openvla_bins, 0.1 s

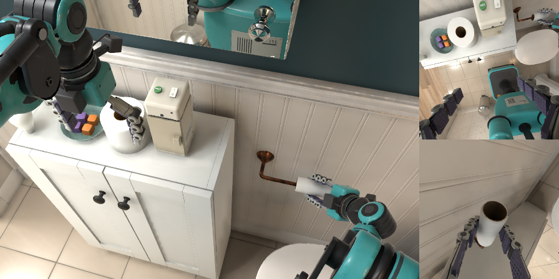R 297 138 1103, -31 -18 93, -18 98 12, 42. L -184 -11 679, 3 56 83, 96 20 -17, 116. Camera 1663, -3 -56 -83

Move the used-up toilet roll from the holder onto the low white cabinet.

142 131 125 128 128 128 90 128 128 128 128 128 128 255
